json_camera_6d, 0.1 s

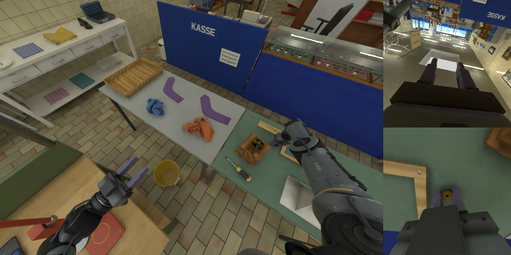R 616 125 940, 0 53 85, -96 -23 14, 26. L -183 131 444, 65 -69 32, -76 -55 34, 48. Base. Camera 878, 0 -53 -85
{"right": {"position": [0.616, 0.125, 0.940], "rotation": [-0.266, 0.819, -0.509, -0.964, -0.228, 0.136], "gripper": 0.026}, "left": {"position": [-0.183, 0.131, 0.444], "rotation": [0.059, 0.468, 0.882, -0.762, -0.550, 0.343], "gripper": 0.048}, "base": [0.000, 0.000, 0.000]}

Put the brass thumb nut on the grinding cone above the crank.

{"right": {"position": [0.617, 0.121, 0.934], "rotation": [-0.266, 0.819, -0.509, -0.964, -0.228, 0.136], "gripper": 0.000}, "left": {"position": [-0.183, 0.131, 0.444], "rotation": [0.059, 0.468, 0.882, -0.762, -0.550, 0.343], "gripper": 0.048}, "base": [0.000, 0.000, 0.000]}
